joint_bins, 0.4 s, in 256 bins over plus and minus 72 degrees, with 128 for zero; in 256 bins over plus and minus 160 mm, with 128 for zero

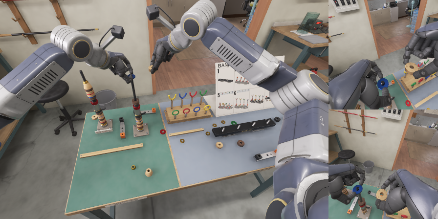R joints 34 94 -65 81 75 -73 61, 610 -79 372, 4 47 -88, 100 -9 0, 17, tips 15 23 124, 15 66 125, 7 44 66, -10 42 59, -22 41 54. L joints 24 90 -68 75 74 -67 55, 617 1 332, -4 -47 -88, -100 9 0, 16, tips 17 -25 107, 18 -67 108, 6 -45 63, -10 -42 56, -22 -42 51. Torso joints 590. Base. Head -12 45. Camera 114 -17 651, 69 -15 -71, -21 -98 0

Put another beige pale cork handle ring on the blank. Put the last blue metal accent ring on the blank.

128 128 128 128 128 128 128 4 128 128 128 128 128 128 128 128 128 128 128 128 128 128 128 130 117 121 132 120 137 129 1 128 128 128 128 128 128 128 128 128 128 128 128 128 128 128 128 128 128 128 128 128
